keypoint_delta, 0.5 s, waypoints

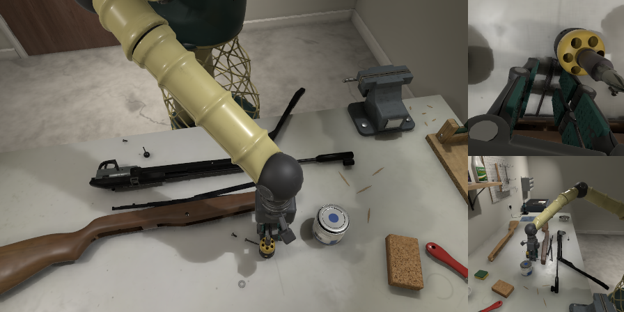R 63 717 302, 0 100 1, -100 0 3, 30. Camera 739, -3 81 58, 100 4 0

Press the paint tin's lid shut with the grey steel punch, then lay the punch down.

R500503500
